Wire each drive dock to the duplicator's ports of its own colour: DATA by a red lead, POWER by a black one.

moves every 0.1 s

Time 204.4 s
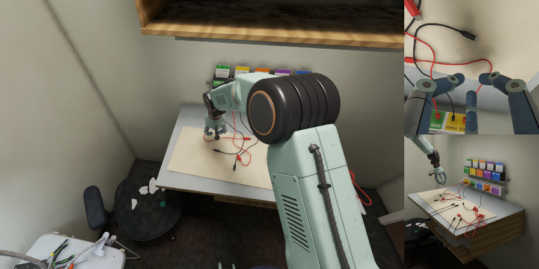C550 R513654385504597524413491549027t500479646i518511646m481510646e531545301 E508550

R507501494496515510500
R507501494496515510500
R507501494495516510500
R507501494495516510500
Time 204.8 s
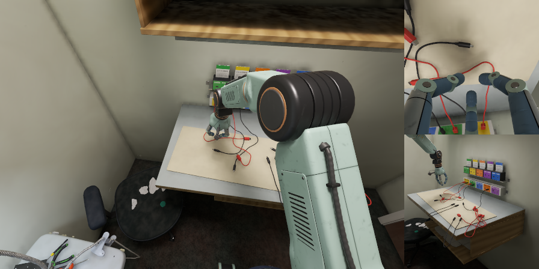C550 R516655382494598518430483569027t500479646i518511646m481510646e535544301 E508550

R507501495495515509500
R508501495495516510500
R507501494495516510500
R507501494495515509500
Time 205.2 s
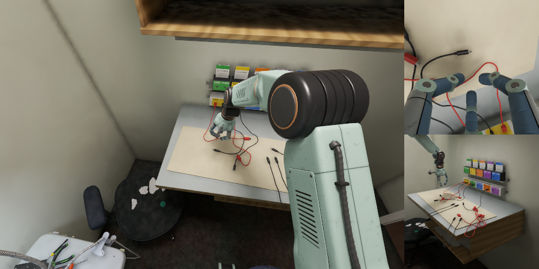C550 R518655380484598514451480585027t500479646i518511646m481510646e540543302 E508550

R507501494495515509500
R507501494495516510500
R507501494495516510500
R507501494495515509500
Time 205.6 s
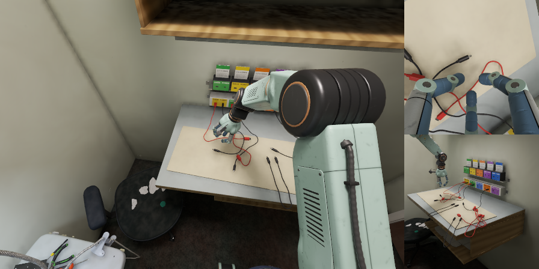C550 R521655377473596512475481595027t500479646i518511646m481510646e544543301 E508550

R506501494495515509500
R506501494494516510500
R507502494494516510500
R507501494494515509500
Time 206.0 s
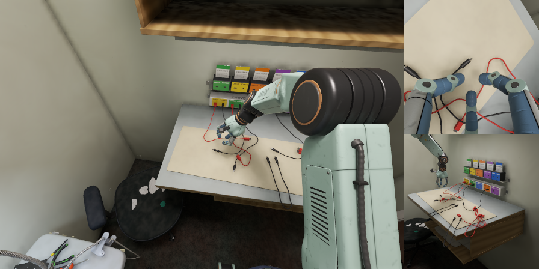C550 R523656375462592512500488599027t500479646i518511646m481510646e549542301 E508550

R507501494494515509500
R506501494494515509500
R507502494494516509500
R507501494494516509500
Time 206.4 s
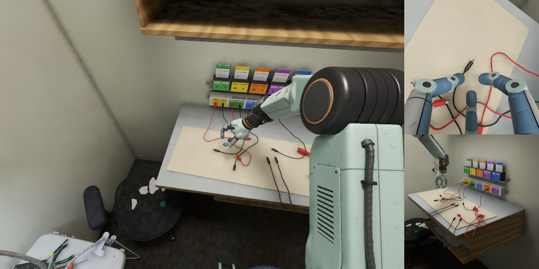C550 R526656372454588513522497598027t500479646i518511646m481510646e553542301 E508550

R507501494494515509500
R506501494494515509500
R506502494494515509500
R506501494494516509500
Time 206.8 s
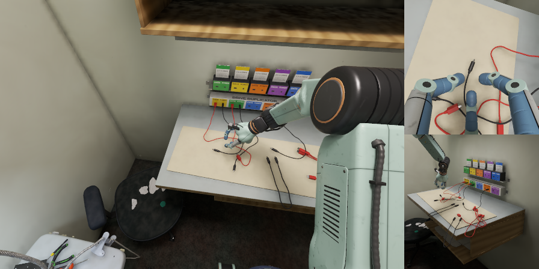C550 R529657370445582518546512588027t500479646i518511646m481510646e557541300 E508550

R506501494494516509500
R506501494494515509500
R506502494494515509500
R506502494493515508500
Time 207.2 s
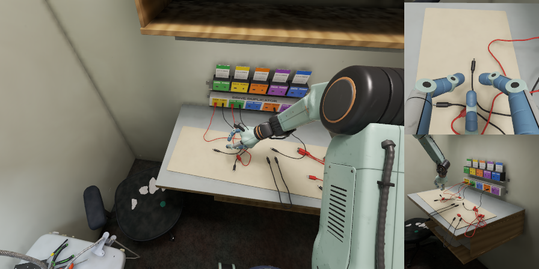C550 R531657367439576524563527573027t500479646i518511646m481510646e560541299 E508550

R506501493493515508500
R506501493494516509500
R506502493494516509500
R506502494493516509500
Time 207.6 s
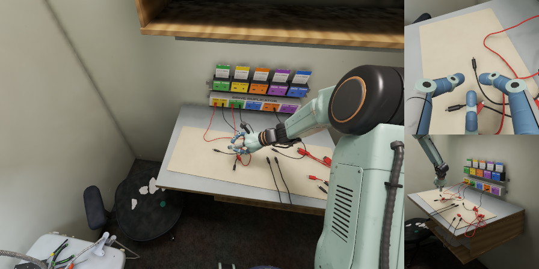C550 R534657365436570532573542554027t500479646i518511646m481510646e563541298 E508550

R506502494493516509500
R506502494494515508500
R506502493494516508500
R505503493494516508500
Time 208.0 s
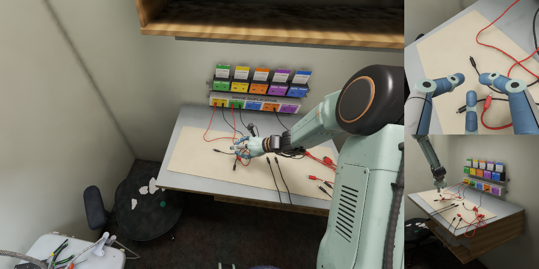C550 R536658362437566541577556531027t500479646i518511646m481510646e566540297 E508550

R505503494493516508500
R505503494493516508500
R505503494494515508500
R506504493494516508500
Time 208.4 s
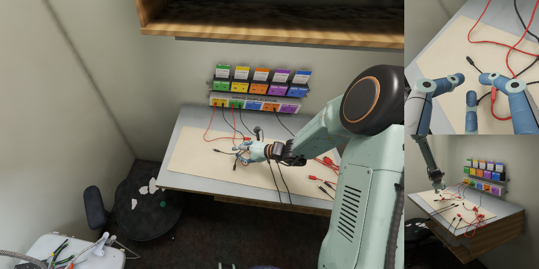C550 R539659360439562549574567507027t500479646i518511646m481510646e567540297 E508550

R506504493494516507500
R505504494494516507500
R505505494493517508500
R505506494493517507500
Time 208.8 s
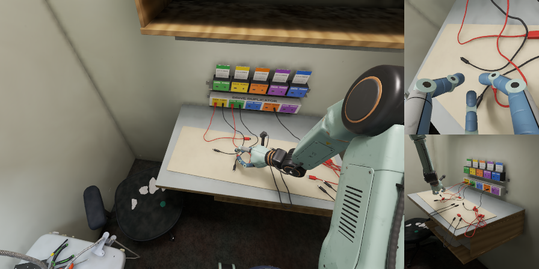C550 R541661357446561558564574482027t500479646i518511646m481510646e568540297 E508550

R505506494494517507500
R504506494494516507500
R505506494494516506500
R505507494494517506500
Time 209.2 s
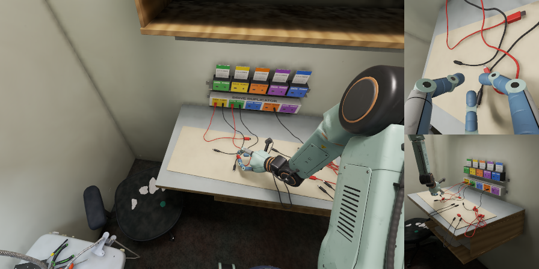C550 R544664355455561565550578461027t500479646i518511646m481510646e567540297 E508550

R504508494495517506500
R504508494495517506500
R504508495495516505500
R503505497497510503500
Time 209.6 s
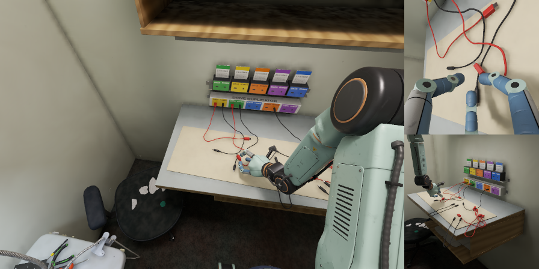C550 R546668352466563570532578445027t500479646i518511646m481510646e565542299 E508550

R501502498499504501500
hold
hold
R503506497498504501500
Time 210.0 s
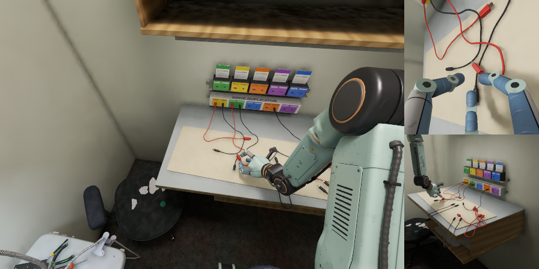C550 R546668352467563570530577444027t500479646i518511646m481510646e565542299 E508550

R506510495497508502500
R504508496498506502500
R501503498
R500500499500501500500
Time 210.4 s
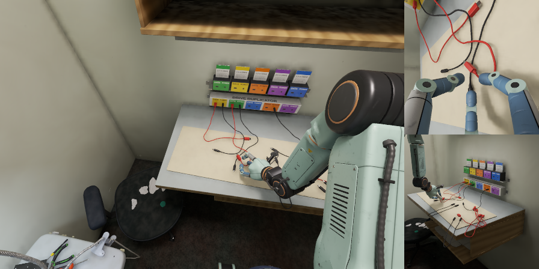C550 R548671351471564571524577440027t500479646i518511646m481510646e565544301 E508550

R500500500
hold
hold
hold
R496499509
